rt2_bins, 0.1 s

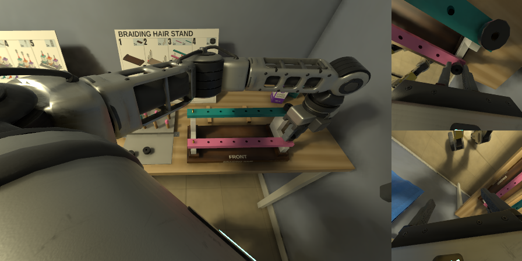R 295 -187 292, 0 0 -100, 0 100 0, 110. L 500 -33 107, 0 0 -100, 80 -60 0, 26. Base. Head 37 53. Camera 100 45 491, 49 37 -79, 60 -80 0

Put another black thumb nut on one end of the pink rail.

0 128 128 128 128 128 128 0 128 128 126 128 128 128 254 128 128 128 128 128
